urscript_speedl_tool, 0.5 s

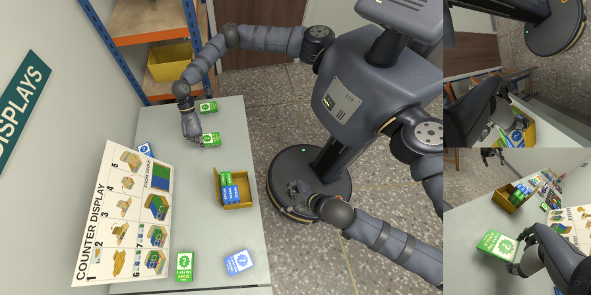R -171 750 475, 2 100 1, 20 1 -98, 34, tips 15 13 124, 15 80 125, 6 44 67, -10 40 60, -21 39 54. L 145 759 202, -70 71 3, -40 -36 -84, 43, tips 15 -7 124, 15 -86 126, 6 -43 74, -10 -40 66, -22 -39 59. Base. Camera 829, -9 87 49, 99 11 0

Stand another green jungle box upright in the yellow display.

speedl(in_tool([0.057, 0.079, -0.075, 0.00, -0.68, 0.05]), a=5) # right
rq_move(204) # right
set_thumb([0.000, 0.000, 0.000]) # right
set_index([0.000, 0.000, 0.000]) # right
set_middle([0.000, 0.002, -0.007]) # right
set_ring([0.000, 0.002, -0.005]) # right
set_little([0.000, 0.002, -0.002]) # right
speedl(in_tool([0.000, 0.000, 0.000, 0.00, 0.00, 0.00]), a=5) # left
rq_move(142) # left
set_thumb([0.000, 0.000, 0.000]) # left
set_index([0.000, 0.000, 0.000]) # left
set_middle([0.000, 0.000, 0.000]) # left
set_ring([0.000, 0.000, 0.000]) # left
set_little([0.000, 0.000, 0.000]) # left
set_base([0.000, 0.000, 0.000])
